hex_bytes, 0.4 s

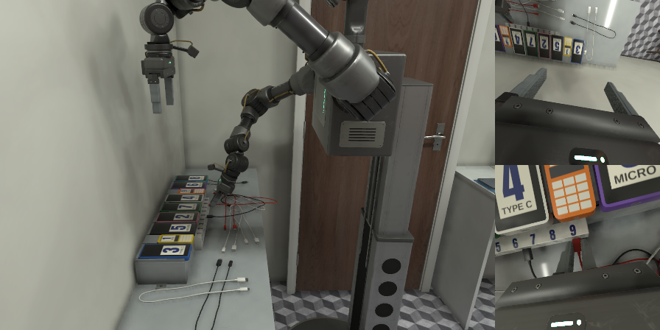R -148 661 1344, -50 87 -1, -2 0 100, 15. L -222 163 918, 0 100 0, -6 0 -100, 110. Base. Camera 1502, 0 34 94, 100 0 0

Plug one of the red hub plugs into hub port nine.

8547FD832800800800EE38008008008008008000007FB8007FD
